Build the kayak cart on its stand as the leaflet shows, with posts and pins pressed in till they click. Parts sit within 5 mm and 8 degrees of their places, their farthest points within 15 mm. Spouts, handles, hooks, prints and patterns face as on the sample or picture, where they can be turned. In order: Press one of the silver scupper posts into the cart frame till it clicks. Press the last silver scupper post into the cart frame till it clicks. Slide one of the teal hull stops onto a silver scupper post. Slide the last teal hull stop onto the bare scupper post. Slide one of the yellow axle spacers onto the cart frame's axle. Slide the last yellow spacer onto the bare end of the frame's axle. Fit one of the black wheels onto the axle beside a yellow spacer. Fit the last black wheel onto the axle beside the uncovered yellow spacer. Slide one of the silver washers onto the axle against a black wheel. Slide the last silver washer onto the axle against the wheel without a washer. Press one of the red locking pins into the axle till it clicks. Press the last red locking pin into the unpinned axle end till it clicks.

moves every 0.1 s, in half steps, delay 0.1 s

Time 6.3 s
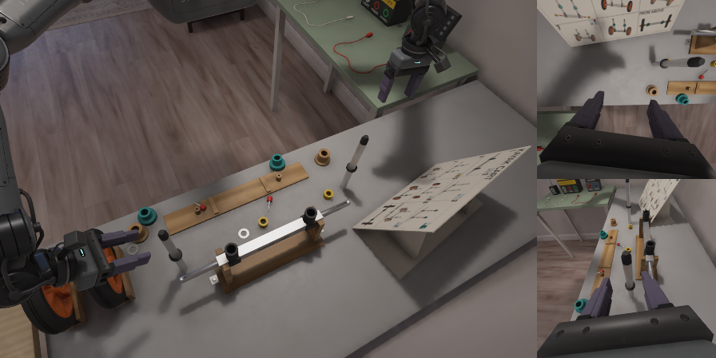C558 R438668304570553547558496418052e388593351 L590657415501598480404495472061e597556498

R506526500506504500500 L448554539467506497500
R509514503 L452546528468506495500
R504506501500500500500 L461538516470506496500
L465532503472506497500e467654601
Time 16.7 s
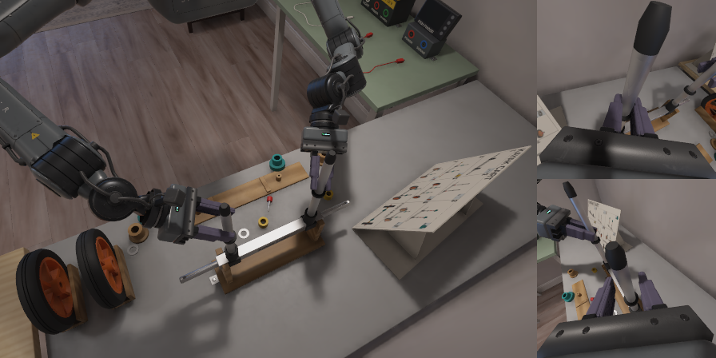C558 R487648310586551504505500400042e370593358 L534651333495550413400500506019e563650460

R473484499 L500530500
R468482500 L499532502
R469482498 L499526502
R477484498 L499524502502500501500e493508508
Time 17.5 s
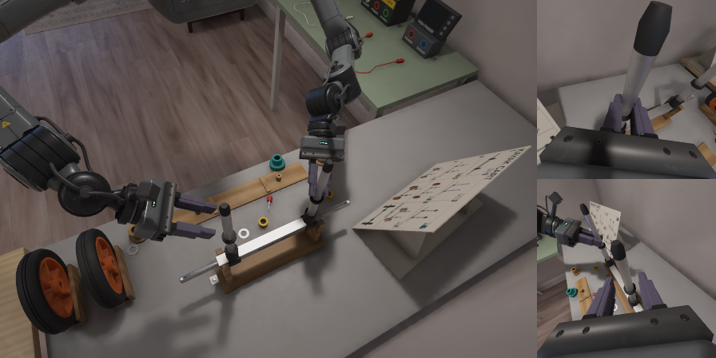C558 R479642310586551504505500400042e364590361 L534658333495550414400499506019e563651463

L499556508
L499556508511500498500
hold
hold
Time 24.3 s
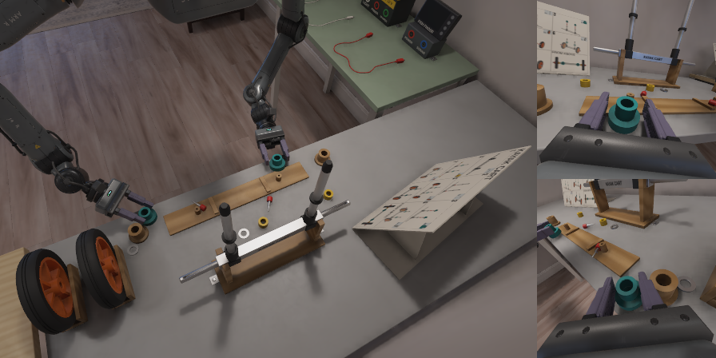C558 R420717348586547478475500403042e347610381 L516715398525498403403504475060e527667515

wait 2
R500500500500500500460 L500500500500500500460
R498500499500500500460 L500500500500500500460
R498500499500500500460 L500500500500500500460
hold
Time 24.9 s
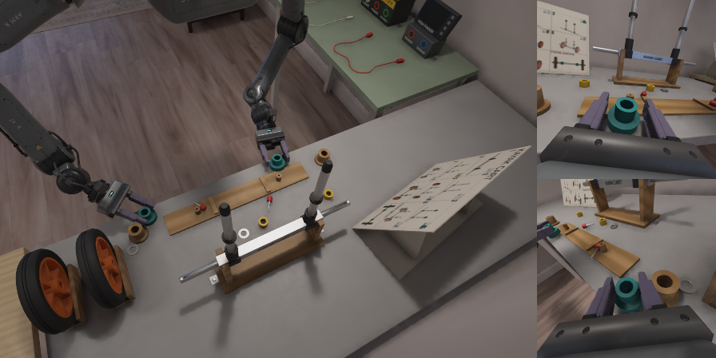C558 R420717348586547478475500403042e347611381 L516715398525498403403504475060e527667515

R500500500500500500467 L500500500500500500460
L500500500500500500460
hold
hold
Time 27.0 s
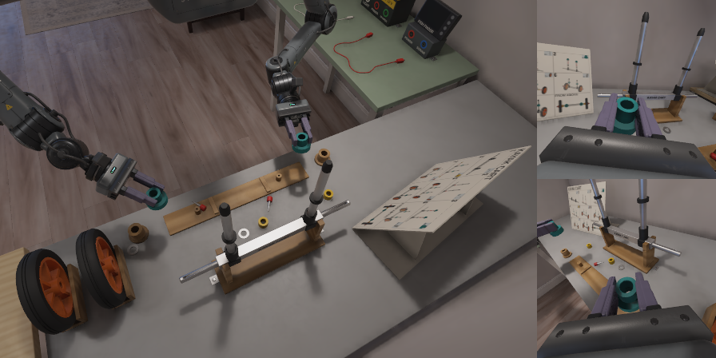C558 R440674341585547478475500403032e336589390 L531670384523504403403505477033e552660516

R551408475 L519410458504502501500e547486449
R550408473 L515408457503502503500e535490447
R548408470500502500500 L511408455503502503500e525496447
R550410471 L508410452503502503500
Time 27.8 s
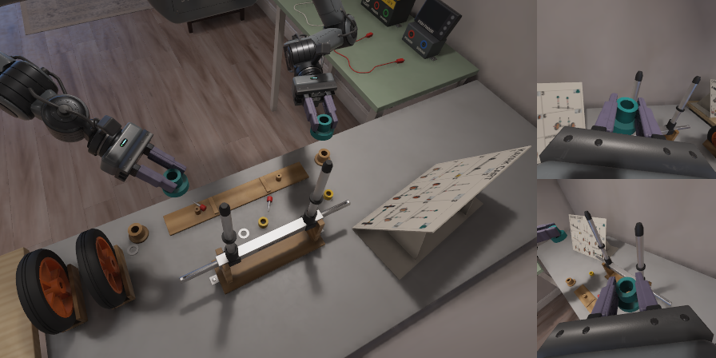C558 R462634328584548474471499404032e339587386 L536631363519511402402502481033e565656490

R559422457500504500500e545494444 L496432425506502502500e521466402
R562428454500506500500 L494440420503502503500e517462407
R570442450501506498500 L495450418503502503500e493476415
R570462450501506498500 L491464421504504501500e475488426
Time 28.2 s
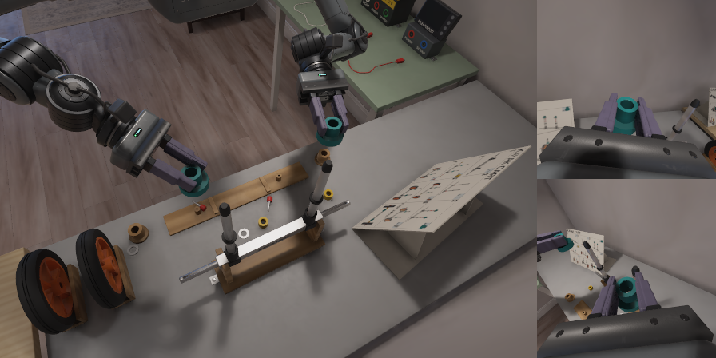C558 R478616317583547471467499405032e352586370 L535616343518515403402501482033e567649465

R557484456501506498500 L492486436504504501500
R543502468 L495508454
R523516483 L497520478
R509518493 L498520493
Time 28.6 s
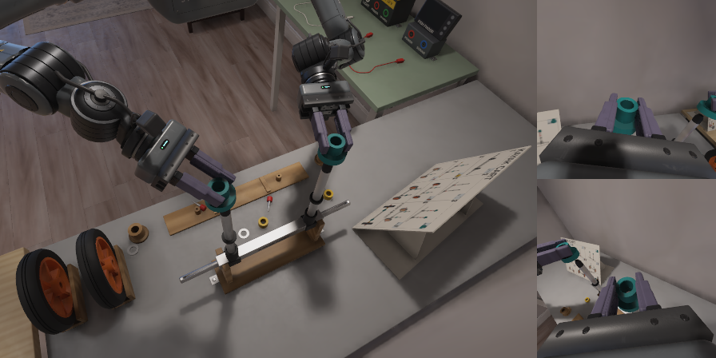C558 R488615309583547469465500406032e362587362 L534615333516516403401501484033e563648457

R503512499500502500500 L501512498
hold
hold
L499500502502500501500
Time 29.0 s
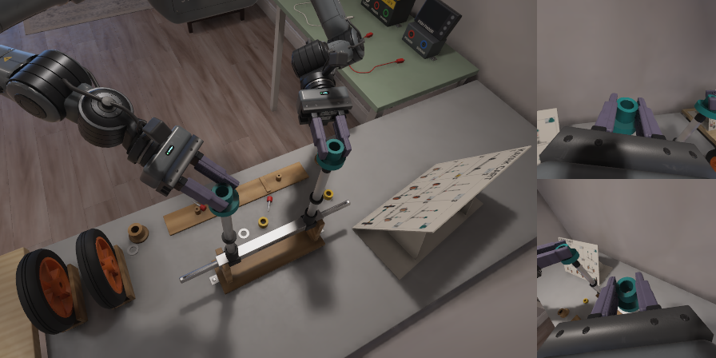C558 R488617309582547468464500407032e362587362 L534617332516516403401501484033e563648457

hold
L500500500
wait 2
L499500497
hold
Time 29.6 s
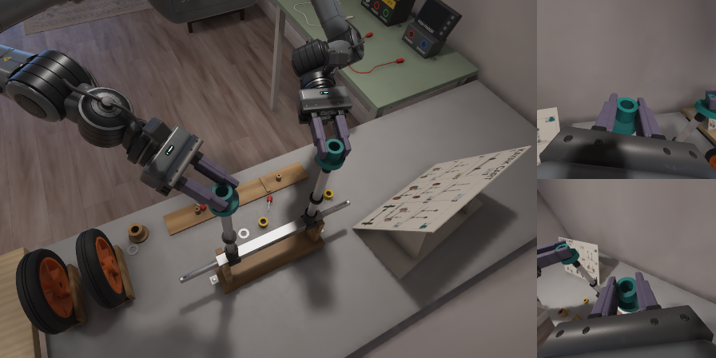C558 R488617309582547468464500407032e362587362 L534617332516517403401500484033e563649457

hold
hold
R498508499 L502508501
R497516501499498497500 L501514503
R499518502 L501518503497500501500
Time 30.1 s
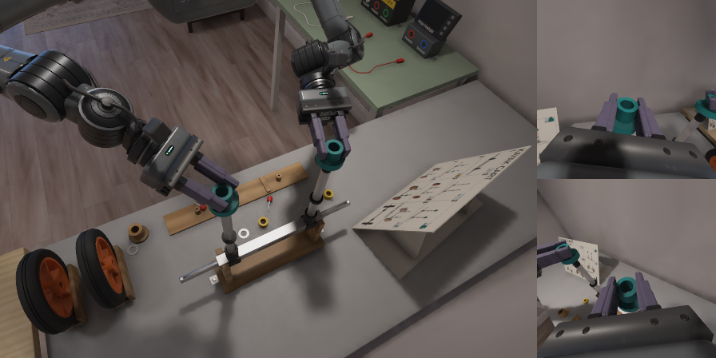C558 R488618309583547468464500407032e361588363 L534618332516517403401500484033e563649458

R502516501 L500516500
R501514498 L501514498500500500500
R500512500 L500512500
R500508500 L500510500
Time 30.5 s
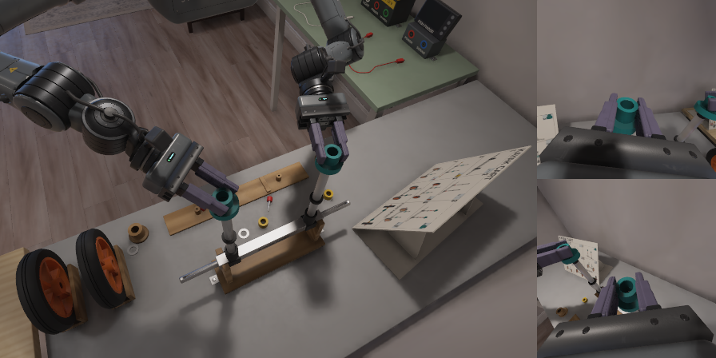C558 R488622309583546469465500406032e361589363 L534621332516517403401500484033e563649459

hold
hold
hold
R499518502 L499518502
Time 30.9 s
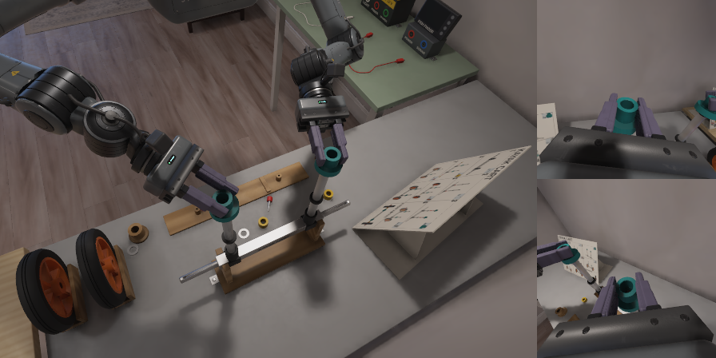C558 R488622309583546469465500406032e361589363 L534622332516517403401500484033e563649459

R500540500 L499540502e495510515
R500558500 L499558502e491514520
R500564500 L500564500e493514521
R500568500 L502566501
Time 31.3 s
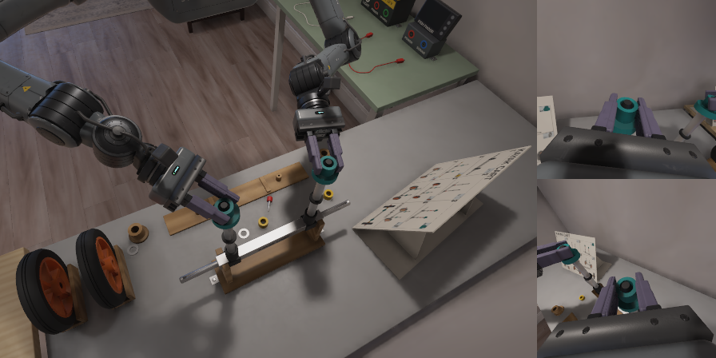C558 R488634309583546469465500406032e362593363 L534634332516517403401500484033e562652463

R498566499 L500566500
R497564501 L500564500
R499560502 L499560502
R500548500 L499548502
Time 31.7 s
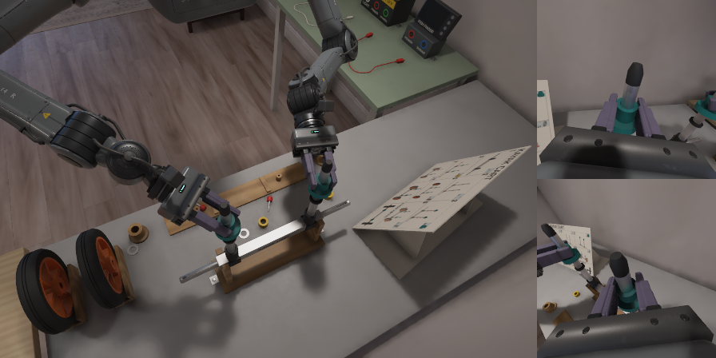C558 R488648309583546469465500406032e363598363 L534647332516516403401500484033e560654466

R500534500 L500536500
R500524500 L500524500
R500518500 L500516500
L500508500
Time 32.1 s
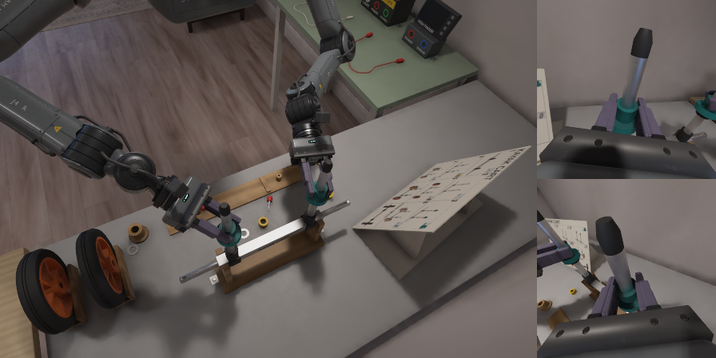C558 R488654309583546469465500406032e364600362 L534654332516517403401500484033e559655467

R500502500
hold
hold
R499500502500500500518 L499500502500500500517
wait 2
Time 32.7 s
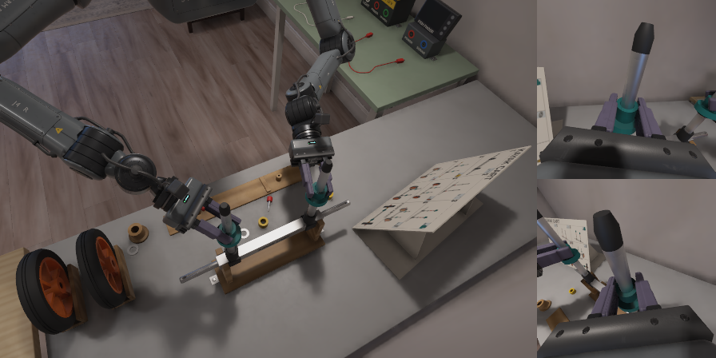C558 R488654309583546469465500406032e364600362 L534654332516517403401500484033e559655468

hold
hold
hold
R493496502 L499498508
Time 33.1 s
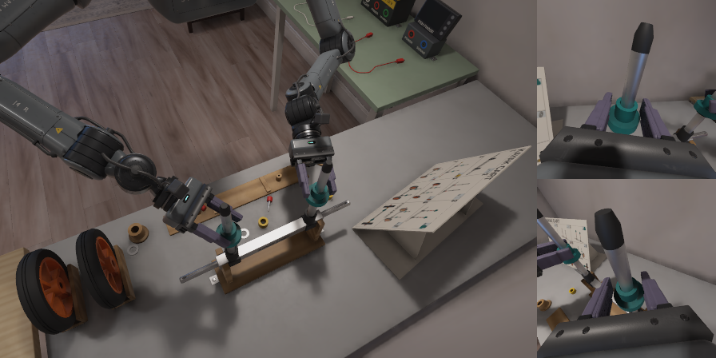C558 R488654310583546469465500406050e364600362 L534654332516517403401500484050e559655468

R478488507 L497496527
R464480513 L493494544
R456476517 L491492552
R462484531 L507482553
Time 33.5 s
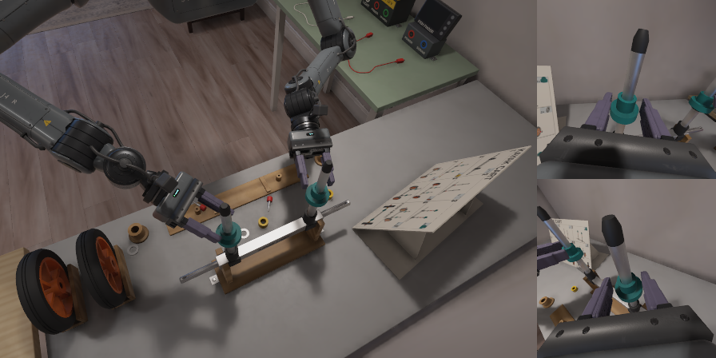C558 R482651312583546469465500406050e360598365 L533653339516517403401500484050e561656472

R473502554501498503500 L535468552
R496526573503496503500 L561456544
R522544577501494503500 L575452534
R541556571501496503500e522520484 L572454525
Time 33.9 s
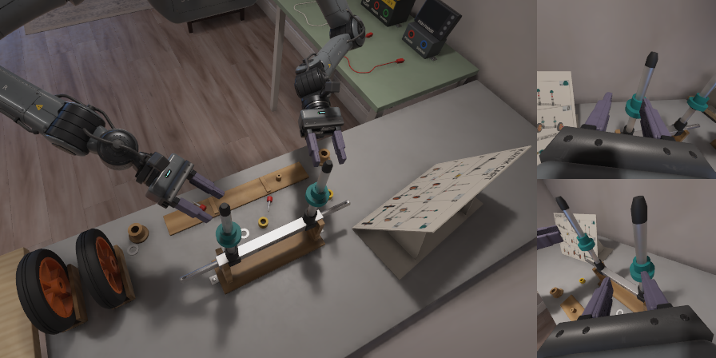C558 R478653324583548471467500406050e353597370 L542645350516517403401500484050e569652482

R554558565 L557464518e538468532
R560558559502502501500 L540474514
R564560554502504501500 L525484508
R571558546501506498500 L515490505
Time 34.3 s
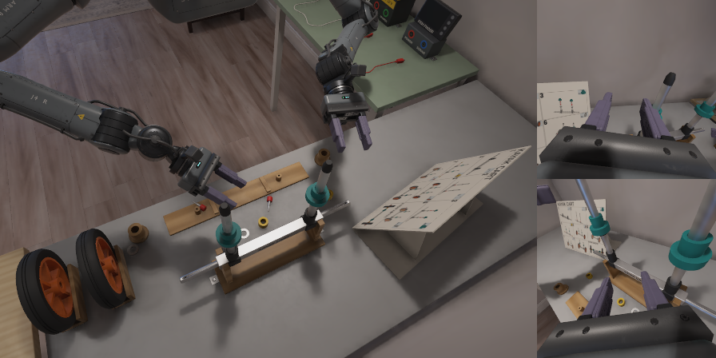C558 R492668340582549471466501406050e364606364 L554638354516517403401500484050e579644489

R573558540501506498500
R573558540501506498500 L502500501
R573558540501506498500e580558489
R572558542501504498500
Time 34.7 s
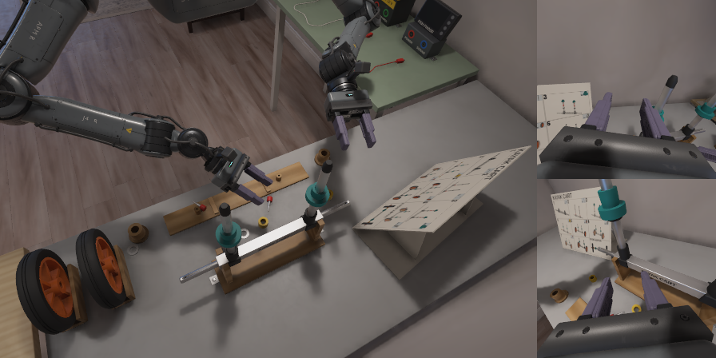C558 R507679347582548468463502407050e376617361 L554637354516517403401500484050e579644490

R571558546
R568558549498498499500
R566558553498496499500
R563558556498492499500
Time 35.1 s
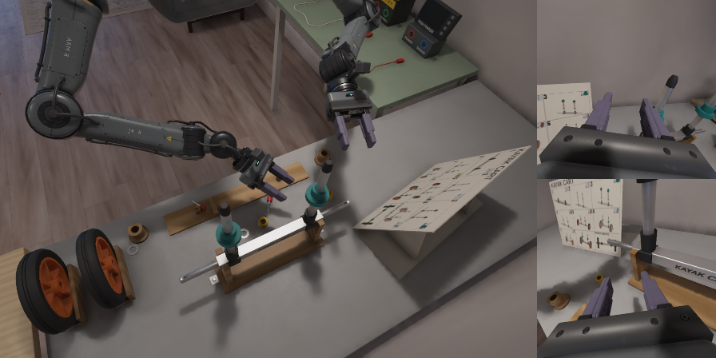C558 R522692358582547468463502407050e393630362 L554637354516517403401500484050e579644490

R562558559498488499500
R560558554498488499500
R559556550499490502500
R554548540499492502500
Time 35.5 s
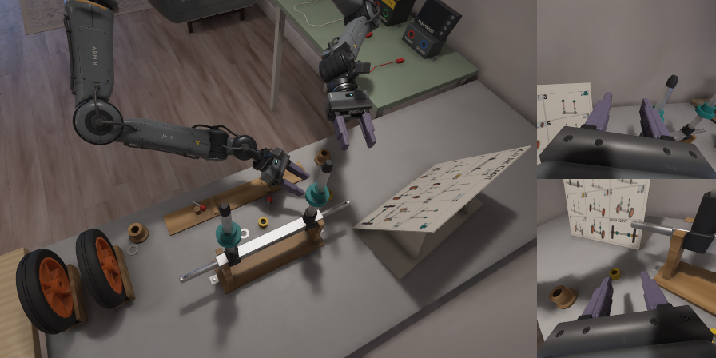C558 R538707371585547475471501404050e412642369 L554637354516517403401500484050e579644490

R545536524498494499500
R532524511498496499500
R520516503
R513508500
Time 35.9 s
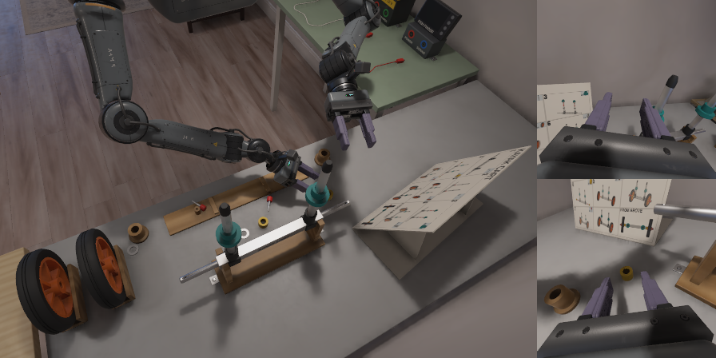C558 R546713375586546477474500403050e420645373 L554637354516517403401500484050e579644490

hold
hold
hold
hold
R516508495
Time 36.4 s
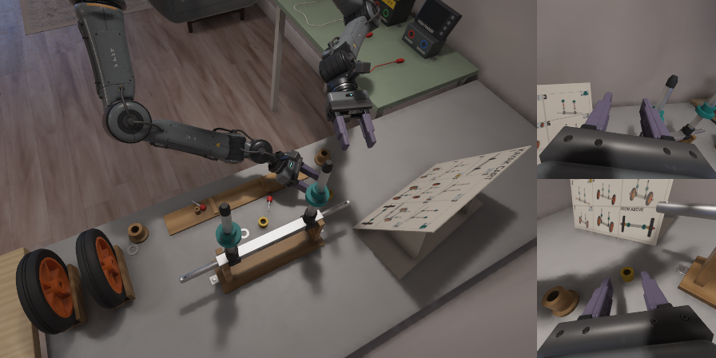C558 R546713375586546477474500403050e421645374 L554637354516517403401500484050e579644490

R533518490502500501500
R542522489
R540522488
R533520490
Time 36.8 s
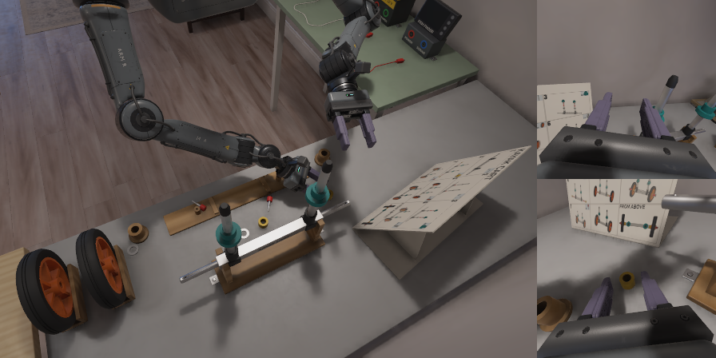C558 R554718372585547477474500403050e430647377 L555637354516517403401500484050e579644490

R528514493
R521510495
R514506496
R507504498
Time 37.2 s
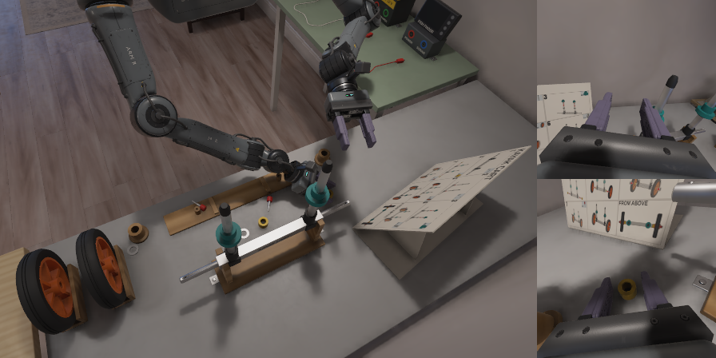C558 R559720371585547477474500403050e435647380 L555637354516517403401500484050e579644490

hold
hold
R498500499499500502460
R498500499500500500460
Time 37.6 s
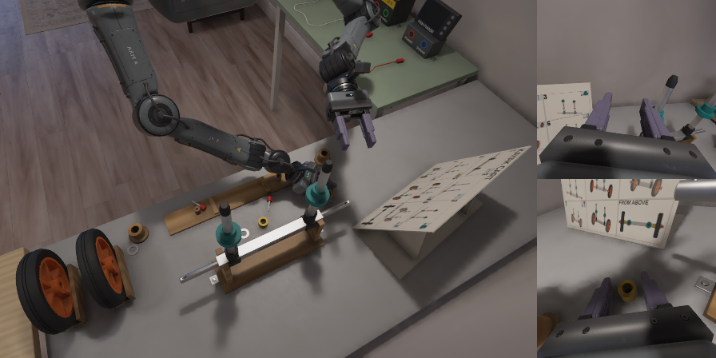C558 R560720371585547477474500403050e436647381 L554637354516517403401500484050e579644490

R500500500500500500460
R500500500500500500460
R500498500500500500467
R500500500
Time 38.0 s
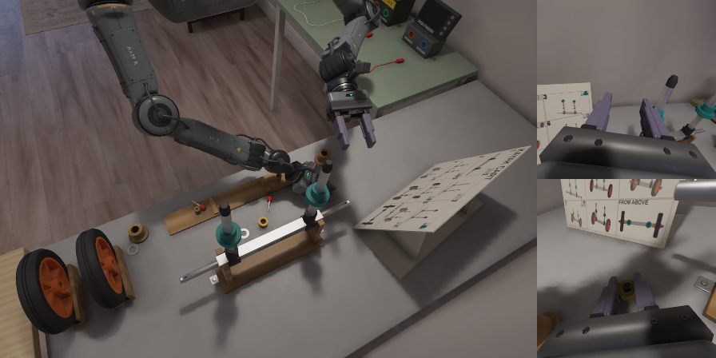C558 R559720371585547477474500403028e436647381 L554637354516517403401500484050e579644490

hold
hold
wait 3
R496480499502500501500
R489462496506502500500
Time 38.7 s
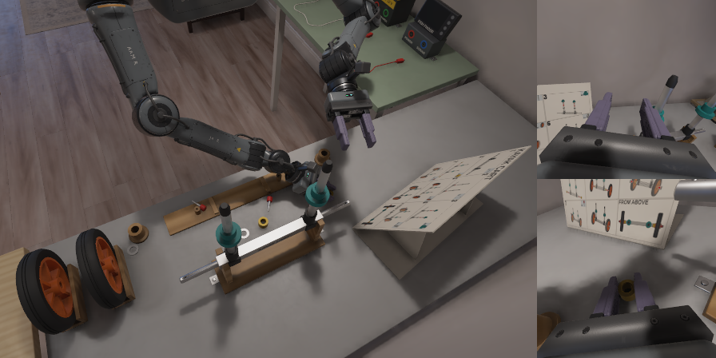C558 R559720371585547477474500403028e436647381 L554637354516517403401500484050e579644490

R469454491517508500500
R453452490527514501500e438484459
R444452489532516500500e433482462
R445456487532516500500
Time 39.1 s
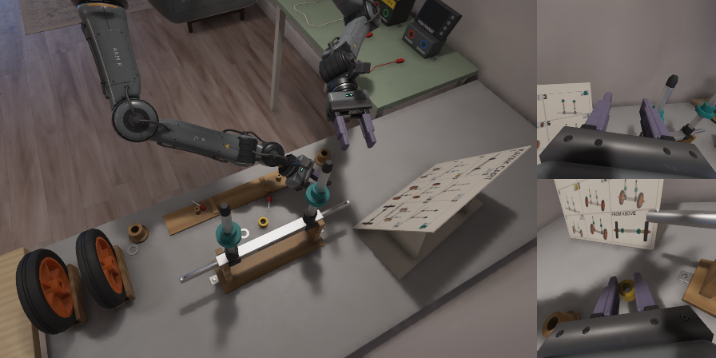C558 R552709369583551478467515407028e426644373 L554637354516517403401500484050e579644490

R444462489532518500500
R442464491532518500500
R441466488532518500500
R442468484532520500500
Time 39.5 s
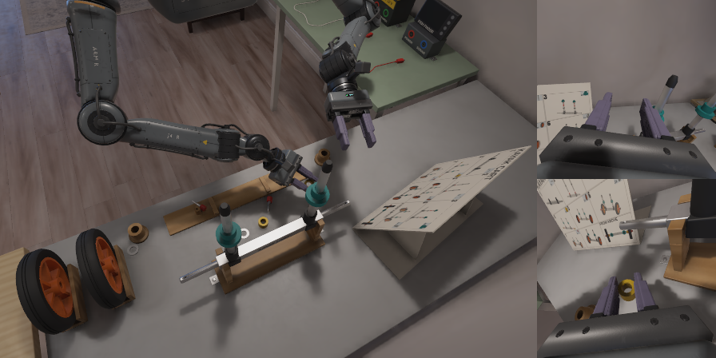C558 R537700366580557480453538420028e408640368 L554637354516517403401500484050e579644490

R443468482532520500500
R440470479532520500500 L500502500
R437472474531520502500 L489516501504500499500
R436472470529518502500 L476532502510502501500
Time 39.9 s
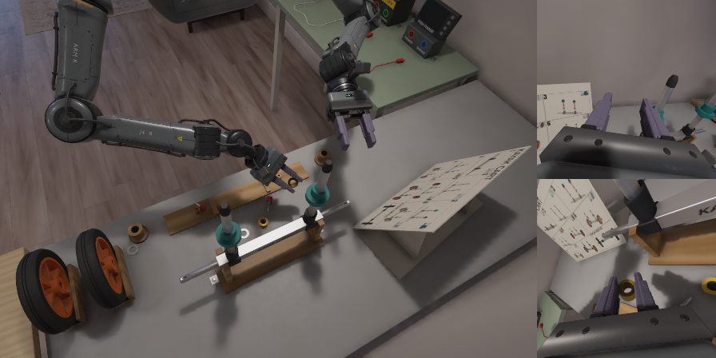C558 R524693362577562482442555440028e394637366 L554639354516518403401500484050e579644490

R433472466530520500500 L461554503514502503500
R430476463532520500500 L448572503516502501500
R428478458531520502500 L439582504516502501500
R427478454531520502500 L437584504518504502500
